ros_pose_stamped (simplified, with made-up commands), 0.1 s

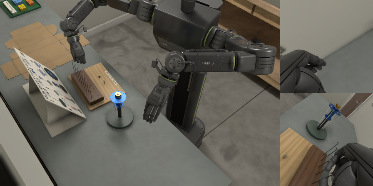R 395 -397 168, 0 -1 -100, 47 88 -1, 6, tips 14 26 90, 15 52 91, 6 36 62, -8 33 55, -18 33 50. L 546 158 347, 0 0 -100, -100 0 0, 81, tips 13 10 103, 18 -89 104, 3 -90 105, -11 -90 102, -24 -88 86. Base. Camera 1070 479 1155, -52 -39 -76, -60 80 0
right_pose: {position: {x: 0.3948, y: -0.3967, z: 0.1679}, orientation: {x: -0.240, y: -0.971, z: 0.005, w: 0.001}}
right_gripper: {position: 0.0056}
right_thumb: {thumb_x: 0.0143, thumb_y: 0.0260, thumb_z: 0.0905}
right_index: {index_x: 0.0152, index_y: 0.0521, index_z: 0.0914}
right_middle: {middle_x: 0.0055, middle_y: 0.0362, middle_z: 0.0619}
right_ring: {ring_x: -0.0082, ring_y: 0.0335, ring_z: 0.0552}
right_little: {little_x: -0.0181, little_y: 0.0331, little_z: 0.0498}
left_pose: {position: {x: 0.5459, y: 0.1582, z: 0.3467}, orientation: {x: 0.708, y: -0.707, z: -0.001, w: 0.001}}
left_gripper: {position: 0.0806}
left_thumb: {thumb_x: 0.0126, thumb_y: 0.0103, thumb_z: 0.1033}
left_index: {index_x: 0.0177, index_y: -0.0890, index_z: 0.1043}
left_middle: {middle_x: 0.0033, middle_y: -0.0895, middle_z: 0.1052}
left_ring: {ring_x: -0.0105, ring_y: -0.0901, ring_z: 0.1021}
left_little: {little_x: -0.0237, little_y: -0.0879, little_z: 0.0857}
base: {forward: 0.0000, left: 0.0000, turn_left: 0.000}

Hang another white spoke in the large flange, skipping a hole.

right_pose: {position: {x: 0.3829, y: -0.4214, z: 0.1625}, orientation: {x: -0.293, y: -0.956, z: 0.001, w: -0.001}}
right_gripper: {position: 0.0060}
right_thumb: {thumb_x: 0.0144, thumb_y: 0.0263, thumb_z: 0.0905}
right_index: {index_x: 0.0158, index_y: 0.0522, index_z: 0.0915}
right_middle: {middle_x: 0.0055, middle_y: 0.0362, middle_z: 0.0614}
right_ring: {ring_x: -0.0082, ring_y: 0.0334, ring_z: 0.0552}
right_little: {little_x: -0.0178, little_y: 0.0331, little_z: 0.0494}
left_pose: {position: {x: 0.5458, y: 0.1581, z: 0.3467}, orientation: {x: 0.708, y: -0.707, z: -0.001, w: 0.001}}
base: {forward: 0.0000, left: 0.0001, turn_left: 0.000}
